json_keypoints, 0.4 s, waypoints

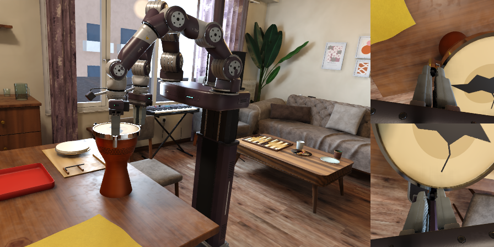R 361 -7 293, 0 0 -100, 34 -94 0, 18. L 515 82 292, 0 -1 -100, -42 -91 1, 9. Base. Camera 945 934 575, -65 -72 -24, -75 65 8
{"right": {"points": [360.7, -7.0, 413.3, 354.4, 11.1, 293.3, 367.1, -24.4, 293.2]}, "left": {"points": [514.7, 82.7, 412.2, 508.5, 68.2, 292.3, 520.8, 95.0, 292.1]}, "base": [0.0, 0.0, 0.000]}

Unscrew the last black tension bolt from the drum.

{"right": {"points": [361.0, -7.1, 415.9, 356.6, 11.6, 296.0, 365.2, -25.1, 295.8]}, "left": {"points": [514.9, 82.9, 411.9, 503.3, 63.6, 292.1, 525.6, 99.9, 291.7]}, "base": [-0.6, 0.1, 0.000]}
